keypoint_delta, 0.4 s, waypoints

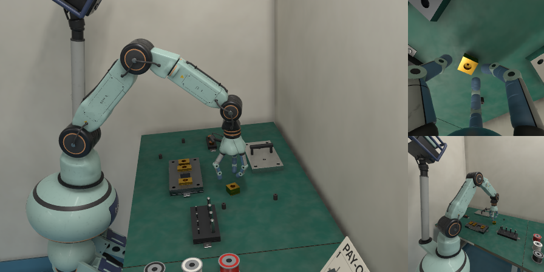R 52 747 1269, -1 100 1, 93 1 37, 45, tips 0 -54 146, 17 10 147, -16 9 147. Base. Camera 817, -3 42 91, 100 7 0

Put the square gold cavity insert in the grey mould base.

R511508488502500497500499503t500500500i500500500m500500500 B500500500
